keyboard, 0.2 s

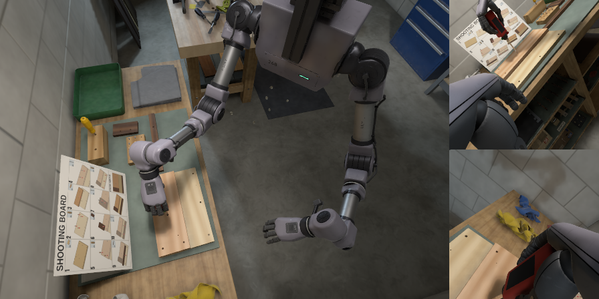R -206 903 285, -1 100 -4, 25 -4 -97, 35, tips 6 21 123, 23 70 125, 5 73 126, -13 75 122, -32 67 110. L 230 947 199, 0 100 0, 100 0 -9, 88, tips 15 5 124, 25 -98 126, 5 -98 125, -15 -99 122, -38 -94 107. Base. Camera 1109, 2 87 49, 100 -2 0

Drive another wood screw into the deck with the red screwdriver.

R> d2 f7 w3 x15
